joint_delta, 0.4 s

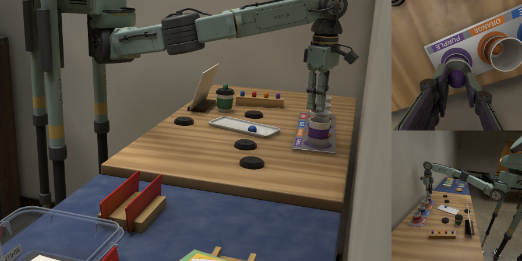R joints 41 101 -82 67 98 -102 -133, 842 -76 121, -1 1 -100, 34 94 1, 23. Torso joints 598. Base. Camera 917 -1405 445, -28 91 -30, 95 30 3

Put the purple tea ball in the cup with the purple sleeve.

R497487494496484513499492 B500500500
